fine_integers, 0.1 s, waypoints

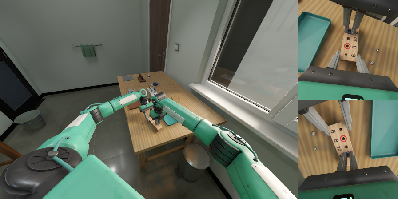R 576 246 42, 0 0 -100, 85 -52 0, 9. L 604 318 21, -30 -60 -74, -89 45 0, 45. Camera 131 48 598, 69 42 -59, 52 -86 0
57586,24603,4200,-27384,-15396,14,923,60386,31801,2107,12991,-21073,5026,4477

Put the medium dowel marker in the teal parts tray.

57631,24647,3990,-27383,-15342,54,836,60422,31895,2094,12837,-21169,5010,3464
